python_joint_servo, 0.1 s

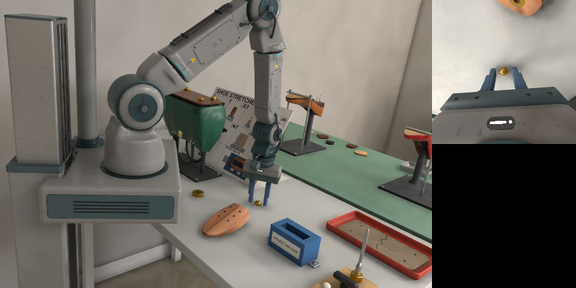R joints -18 46 4 124 -18 10 -24, 433 148 19, 1 0 -100, -89 46 -1, 36. Torso joints 555. Base. Camera 104 -886 555, 16 93 -32, 99 -14 9
arm.servo_j([-0.319, 0.809, 0.069, 2.157, -0.312, 0.176, -0.419])
arm.gripper.move(0.036)
torso.move(0.555)
base.move(0.000, 0.000, 0.000)

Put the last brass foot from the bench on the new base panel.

arm.servo_j([-0.324, 0.820, 0.065, 2.154, -0.312, 0.168, -0.416])
